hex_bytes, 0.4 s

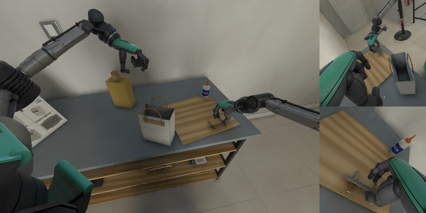R 271 478 418, -2 100 1, -31 -2 95, 28, tips 15 25 125, 24 68 125, 6 68 125, -10 41 66, -21 39 60. L -114 220 464, 9 97 -24, -99 10 3, 29, tips 16 -16 107, 16 -77 108, 6 -44 74, -10 -40 66, -22 -39 60. Base. Head 30 34. Camera 529, -5 66 75, 100 8 0

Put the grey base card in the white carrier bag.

7F88337EA8247FC7D4DE58048458018007AF8018007AF801800800800800800800800800800800800800B15800800800800800800800800800800800800800800800800800800800800
